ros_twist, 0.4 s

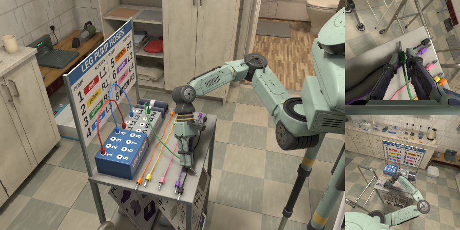R 590 75 44, -18 56 -81, 52 75 41, 16. Camera 479 859 858, 17 -78 -60, -98 -20 -1

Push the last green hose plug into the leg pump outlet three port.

twist: {linear: {x: 0.036, y: 0.003, z: 0.142}, angular: {x: -0.32, y: -0.38, z: 0.02}}
gripper: {position: 0.006}
